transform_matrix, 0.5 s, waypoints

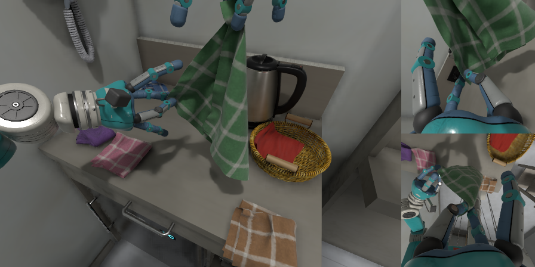R 422 34 490, -4 7 -100, -71 -70 -2, 0, tips 0 -4 124, 76 0 122, 0 4 127, -75 0 122. L 455 144 335, 66 -72 -21, -75 -65 -13, 0, tips 0 -1 123, 76 0 122, 0 -10 126, -83 0 119. Base. Head 13 41. Camera 158 18 533, 73 16 -66, 22 -98 0
right matrix: 0.703 -0.710 -0.042 0.422 -0.707 -0.704 0.066 0.034 -0.076 -0.017 -0.997 0.490; gripper: 0.000; thumb: 0.000 -0.004 0.124; index: 0.076 0.000 0.122; middle: 0.000 0.004 0.127; ring: -0.075 0.000 0.122
left matrix: 0.039 -0.747 0.663 0.455 -0.244 -0.651 -0.719 0.144 0.969 -0.133 -0.208 0.335; gripper: 0.000; thumb: 0.000 -0.001 0.123; index: 0.076 0.000 0.122; middle: 0.000 -0.010 0.126; ring: -0.083 0.000 0.119
base: 0.000 0.000 0.000
head: 0.218 0.721

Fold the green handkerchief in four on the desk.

right matrix: 0.557 -0.830 -0.030 0.411 -0.801 -0.546 0.246 0.031 -0.221 -0.113 -0.969 0.484; thumb: 0.000 0.017 0.111; index: 0.075 0.000 0.122; middle: 0.000 -0.030 0.104
left matrix: 0.043 -0.821 0.569 0.448 -0.454 -0.524 -0.721 0.164 0.890 -0.227 -0.396 0.350; thumb: 0.000 -0.016 0.113; index: 0.075 0.000 0.122; middle: 0.000 0.018 0.108; ring: -0.084 0.000 0.118
base: 0.000 0.000 -0.001
head: 0.221 0.722
